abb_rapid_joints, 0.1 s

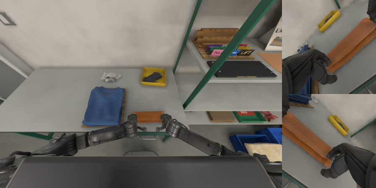R joints 2 44 -54 118 -8 -65 68, 358 -158 184, 0 0 -100, 100 -1 0, 37, tips 13 15 105, 18 64 105, 4 64 105, -11 64 102, -23 66 92. L joints 21 29 -77 111 -10 -80 80, 357 41 184, 0 0 -100, -100 1 0, 37, tips 13 -15 104, 17 -64 106, 3 -64 105, -11 -64 102, -23 -65 91. Torso joints 839. Base. Head 0 54. Camera 125 -1 861, 58 0 -81, 0 -100 0
T_ROB_R: MoveAbsJ [2.1,43.6,-53.6,118.3,-8.1,-65.3,68.1], vmax, fine, tool0;
T_ROB_R: g_MoveTo 36.8;
T_ROB_R: Set_thumb [12.9,14.6,104.6];
T_ROB_R: Set_index [17.8,63.9,105.3];
T_ROB_R: Set_middle [3.5,64.0,105.2];
T_ROB_R: Set_ring [-10.7,63.8,101.9];
T_ROB_R: Set_little [-23.0,65.9,91.8];
T_ROB_L: MoveAbsJ [20.5,28.6,-76.7,110.9,-10.0,-79.6,79.6], vmax, fine, tool0;
T_ROB_L: g_MoveTo 36.7;
T_ROB_L: Set_thumb [12.7,-14.6,104.4];
T_ROB_L: Set_index [17.3,-64.0,105.5];
T_ROB_L: Set_middle [3.1,-63.7,104.8];
T_ROB_L: Set_ring [-10.8,-64.4,102.4];
T_ROB_L: Set_little [-23.4,-65.4,91.5];
Set_torso [839.3];
Set_base [0.0,0.0,0.0];
Set_head [-0.1,54.5];

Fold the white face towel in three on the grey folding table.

T_ROB_R: MoveAbsJ [1.5,45.0,-53.2,122.3,-7.6,-67.9,67.9], vmax, fine, tool0;
T_ROB_R: g_MoveTo 36.7;
T_ROB_R: Set_thumb [12.8,14.7,104.5];
T_ROB_R: Set_middle [3.4,64.2,105.1];
T_ROB_R: Set_ring [-10.3,63.1,101.9];
T_ROB_L: MoveAbsJ [14.6,27.5,-69.9,114.7,-12.3,-81.5,73.2], vmax, fine, tool0;
T_ROB_L: g_MoveTo 36.6;
T_ROB_L: Set_thumb [12.7,-14.0,104.7];
T_ROB_L: Set_index [17.1,-64.4,105.6];
T_ROB_L: Set_middle [3.1,-63.6,104.8];
T_ROB_L: Set_ring [-11.0,-64.0,102.6];
T_ROB_L: Set_little [-23.3,-65.4,91.4];
